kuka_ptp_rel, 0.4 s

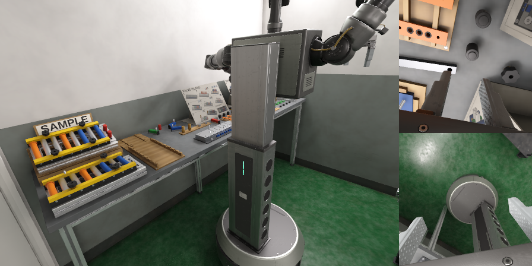R joints 170 33 -147 144 -44 37 -138, 318 -284 423, 0 0 -100, -62 -78 0, 110. L joints 76 66 -93 80 -62 -6 105, 523 558 95, 19 1 -98, -2 100 0, 39. Torso joints 808. Base. Camera -908 -502 525, 62 69 -38, 72 -69 -7

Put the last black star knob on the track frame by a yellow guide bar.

R: PTP_REL {A1 -0.04, A2 0.11, A3 -0.13, A4 -0.06, A5 -0.10, A6 -0.05, A7 -0.22}
L: PTP_REL {A1 -2.99, A2 -2.16, A3 -0.60, A4 -17.13, A5 4.40, A6 7.54, A7 -11.15}
